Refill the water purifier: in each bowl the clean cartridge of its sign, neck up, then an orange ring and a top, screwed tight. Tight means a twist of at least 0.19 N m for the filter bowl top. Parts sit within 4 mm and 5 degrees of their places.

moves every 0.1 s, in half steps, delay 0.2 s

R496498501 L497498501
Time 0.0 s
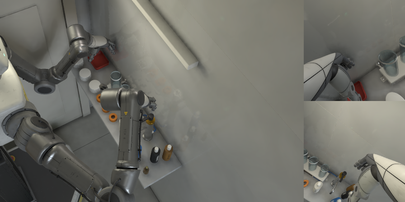C560 R509811417500600500584500554104t509490633i525612635m507613635r489613631e493782319 L467860518500600500416500446104t509510633i525388635m506387635r489387631e398878489

hold
L497498503 B500499500
R497498501 L494498504 B500498500
L494498504 B500497500
L494498506 B500497500
L493498508 B500496500
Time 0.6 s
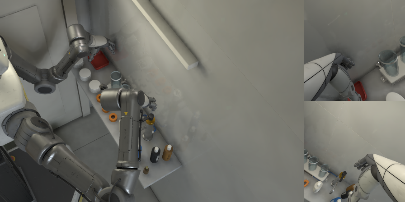C560 R510811416500600500584500554104t509490633i525612635m507613635r489613631e494782319 L467860518500600500416500446104t509510633i525388635m506387635r489387631e398878488

L490500509 B500494500
L490500511 B500493500
L490498511 B500493500
L489498513 B500492500
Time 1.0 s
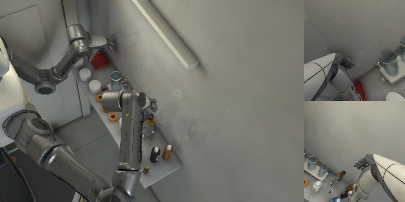C560 R511811415500600500584500554104t509490633i525612635m507613635r489613631e495782317 L467860518500600500416500446104t509510633i525388635m506387635r489387631e399878487

L488498517e501500498 B500491500
L488500517e501500496 B500490500
L488498517e501500498 B500490499
L485498518 B500489499
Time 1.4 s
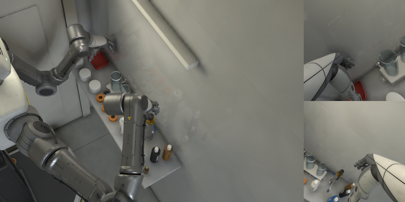C560 R513811412500600500584500554104t509490633i525612635m507613635r489613631e497782314 L467860518500600500416500446104t509510633i525388635m506387635r489387631e400878485

L485498520e500500500 B500488500
L484500522e503500499 B500487500
L484500522e503500497 B500487500
L483498524e503498499 B500487500
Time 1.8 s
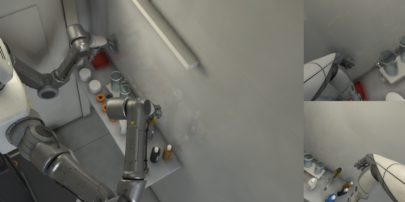C560 R515811407500600500584500554104t509490633i525612635m507613635r489613631e499782310 L467860518500600500416500446104t509510633i525388635m506387635r489387631e403879481

L483498524e503498499 B500486500
L483498526e504498499 B500485500
L481498525e506498500 B500484500
L480498527e507498498 B500484499
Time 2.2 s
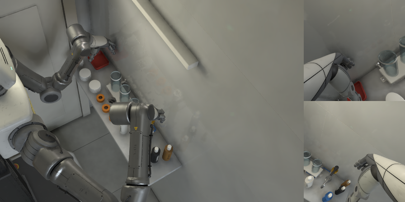C560 R518811403500600500584500554104t509490633i525612635m507613635r489613631e502782305 L467860518500600500416500446104t509510633i525388635m506387635r489387631e406878475

L479498529e507496498 B500483499
L481498529e509494499 B500483500
L481498529e511494498 B500483500
L479500529e514494496 B500483500
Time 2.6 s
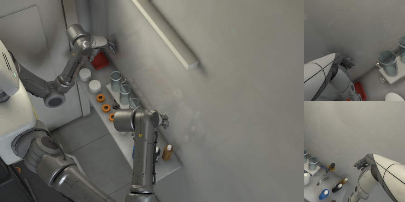C560 R522811397500600500584500554104t509490633i525612635m507613635r489613631e506782299 L467859518500600500416500446104t509510633i525388635m506387635r489387631e412878469

L479500531e514494496 B500482499
L479498531e516492497 B500482500
L479498529e518490498 B500482500
L479498531e518490498 B500481500
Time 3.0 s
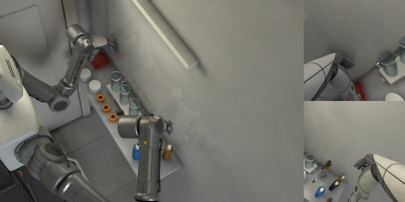C560 R526811390500600500584500554104t509490633i525612635m507613635r489613631e509782293 L467860517500600500416500446104t509510633i525388635m506387635r489387631e418876462

L478500533e519488500 B500481499
L478498533e521488501 B500481499
L479498531e521486501 B500482500
L479498531e520486503 B500482500
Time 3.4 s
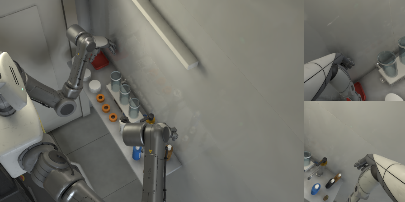C560 R530811384500600500584500554104t509490633i525612635m507613635r489613631e513782286 L468860517500600500415500447104t509510633i525388635m506387635r489387631e427874456

L479498531e522484503 B500482500
L477500530e521486505 B500481500
L479498531e521484507 B500481500
L479498531e520484509 B500482499
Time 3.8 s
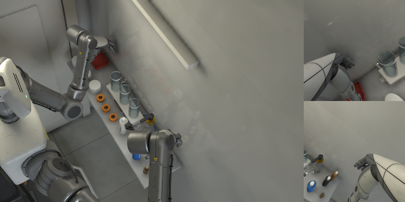C560 R534811378500600500584500554104t509490633i525612635m507613635r489613631e517782280 L468860517500600500415500447104t509510633i525388635m506387635r489387631e435871450

L479498529e520482509 B500483499
L479500531e519484511 B500483500
L479498531e517484512 B500483500
L479498529e517484512 B500483500
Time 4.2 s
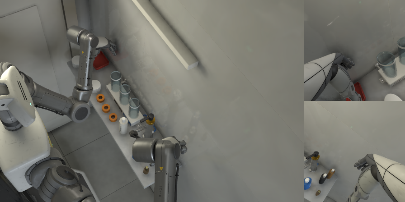C560 R538811371500600500585500553104t509490633i525612635m507613635r489613631e521782273 L468860517500600500415500447104t509510633i525388635m506387635r489387631e443867446

L483498526e515484512 B500484500
L483498526e514486513 B500484500
L483498526e514486515 B500485499
L481500525e512488515 B500485499
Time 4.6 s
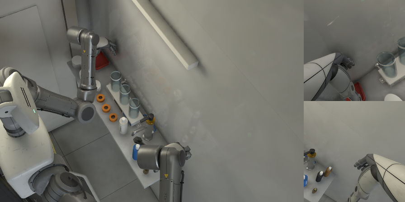C560 R542811365500600500585500553104t509490633i525612635m507613635r489613631e525782268 L468859516500600500415500447104t509510633i525388635m506388635r489387631e450864443

L483500524e510488514 B500486500
L484498522e507488515 B500486500
L484498522e507490515 B500487500
L485498520e507490515 B500488500
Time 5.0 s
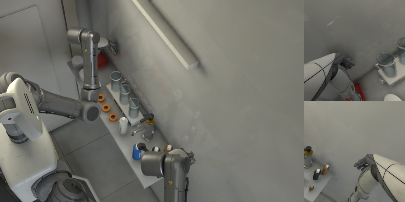C560 R545811360500600500585500553104t509490633i525612635m507613635r489613631e528782262 L468860516500600500415500447104t509510633i525388635m506388635r489387631e455862441

L487500519e505492515 B500489500
L487498519e504492514 B500489500
L487500519e504492512 B500490500
L488498515e504492512 B500491500
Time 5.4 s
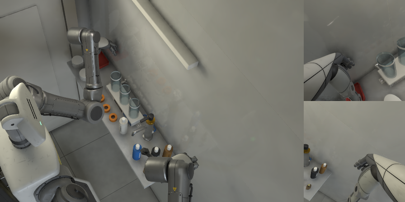C560 R547811356500600500585500553104t509490633i525612635m507613635r489613631e530782258 L468860516500600500415500447104t509510633i525388635m506388635r489387631e459860440

L489500513e502494511 B500492500
L489500513e500494511 B500493500
L492498512e501496509 B500493500
L492498510e502496507 B500494499
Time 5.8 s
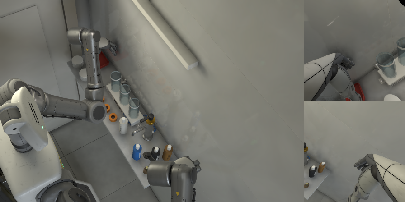C560 R549811353500600500585500553104t509490633i525612635m507613635r489613631e532782255 L469860516500600500415500447104t509510633i525388635m506388635r489387631e461859440

L493498508e502496507 B500495500
L494498506 B500496500
L494500506
L494500504 B500498500
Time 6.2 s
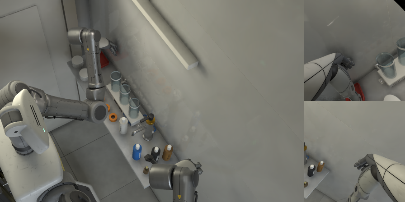C560 R550811351500600500585500553104t509490633i525612635m507613635r489613631e533782254 L469859516500600500415500447104t509510633i525388635m506388635r489387631e462858440

Lm500499500
L497500503
hold
hold
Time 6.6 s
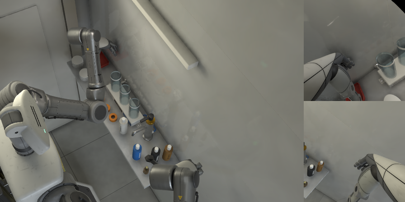C560 R550811351500600500585500553104t509490633i525612635m507613635r489613631e533782253 L469859516500600500415500447104t509510633i525388635m507388636r489387631e462858440

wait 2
R497500501e502498501 Le499494496
Re502492501 L497500501e497490490
Re501488498 Lm500499499e494488487
Re501486498 Le492486487
Re499484497 L498502499m500498499e491482484
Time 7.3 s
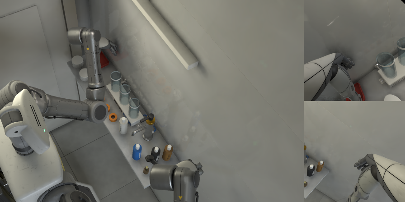C560 R550811351500600500585500553104t509490633i525612635m507613635r489613631e533780253 L469859516500600500415500447104t509510633i525388635m507388636r489387631e462856438

Re499480497 Le490480482
Re499478497 Le488476481
Re499476497 Lm500498500e488474481
Re499478497 L497500501e488472481
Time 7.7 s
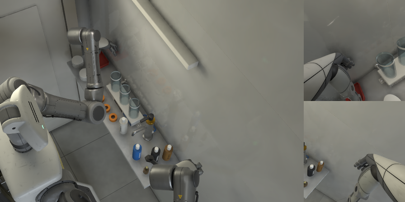C560 R550811351500600500585500553104t509490633i525612635m507613635r489613631e532776252 L469860516500600500415500447104t509510633i525388635m507388635r489387631e460852435

Re499478497 Le487472483
Re499478497 Le487472483
Re501478498 Le487470483
Re500480500 Le489470483
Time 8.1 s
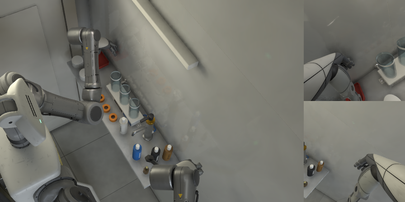C560 R550811351500600500585500553104t509490633i525612635m507613635r489613631e532770251 L469860516500600500415500447104t509510633i525388635m507387635r489387631e457847431

Re500482500 Le488472485
Re500486500 Le491476488
Re500488500 L497498501e493478491
Re502492501 Le494484494
